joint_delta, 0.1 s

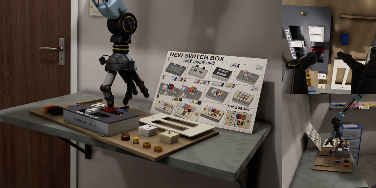R joints 31 44 6 96 -7 41 -9, 685 -319 96, -2 0 -100, 98 -22 -2, 52, tips 0 -39 175, 30 124 157, 0 37 178, -30 125 157. Torso joints 529. Camera -355 -970 374, 86 46 -20, 48 -88 4

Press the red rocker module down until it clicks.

R502503501510500475498501t500499501i500500501m500500500r500500500
